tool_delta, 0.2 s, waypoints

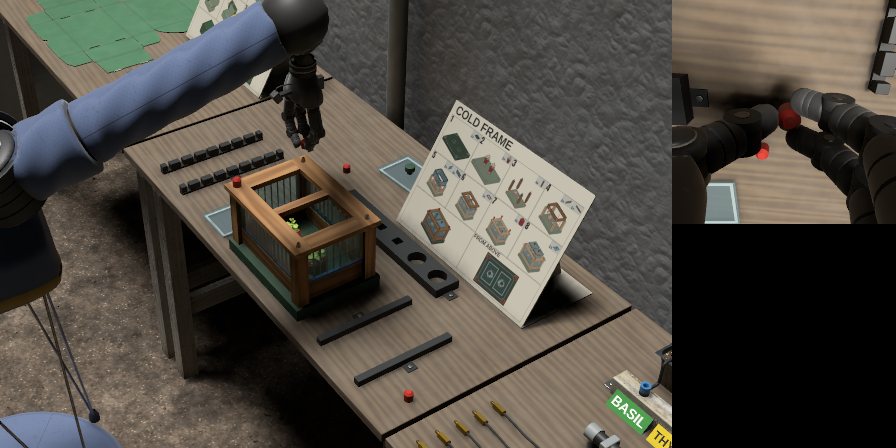R -77 1345 2064, 1 100 1, -55 0 84, 6, tips 0 -15 177, 15 14 179, -15 13 178. Base. Camera 2237, 0 61 79, 100 1 0

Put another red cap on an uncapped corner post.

R522461461500501500494t500505498i500495498m500497499 B500500500
